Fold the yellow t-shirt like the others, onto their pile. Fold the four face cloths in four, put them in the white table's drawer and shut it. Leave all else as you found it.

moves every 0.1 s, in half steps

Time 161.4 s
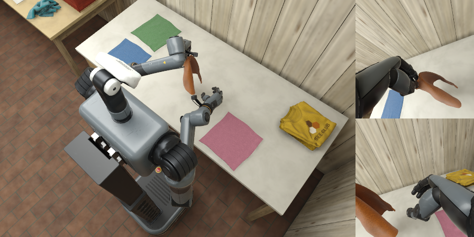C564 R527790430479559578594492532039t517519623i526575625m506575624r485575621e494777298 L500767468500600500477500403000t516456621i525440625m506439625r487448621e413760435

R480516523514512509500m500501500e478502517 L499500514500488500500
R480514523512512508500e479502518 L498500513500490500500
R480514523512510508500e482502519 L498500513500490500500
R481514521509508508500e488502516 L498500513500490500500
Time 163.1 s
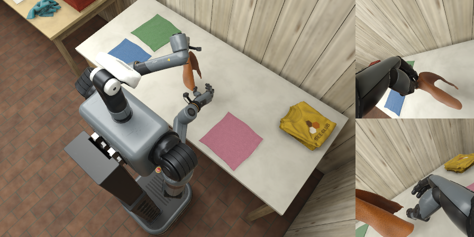C564 R519796440486542590599500515041t517518623i526575625m506576625r485576621e486777307 L500767474500600500491500400000t516456621i525441625m506438626r487448621e417759436

hold
hold
hold
hold
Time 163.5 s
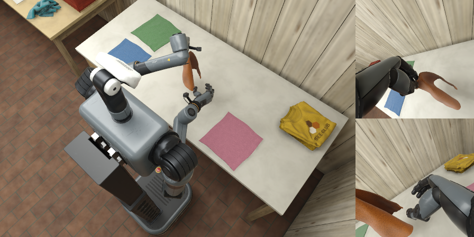C564 R519796440486542590599500515041t517518623i526575625m506576625r485576621e486777307 L500767473500600500491500400000t516456621i525441625m506438626r487448621e417759436

hold
hold
hold
hold
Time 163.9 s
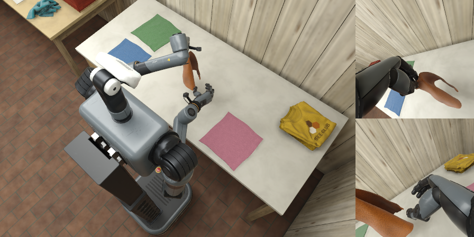C564 R519796440486542590599500515041t517518623i526575625m506576625r485576621e486777307 L500767473500600500491500400000t516456621i525441625m506438626r487448621e417759436

hold
hold
hold
hold
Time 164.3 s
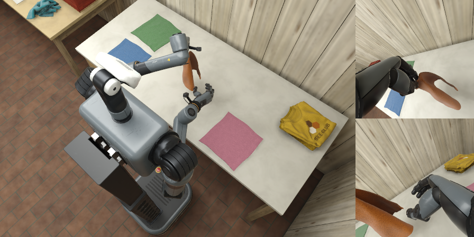C564 R519796440486542590599500515041t517518623i526575625m506576625r485576621e486777307 L500767474500600500491500400000t516456621i525441625m506438626r487448621e417759436

hold
hold
hold
hold
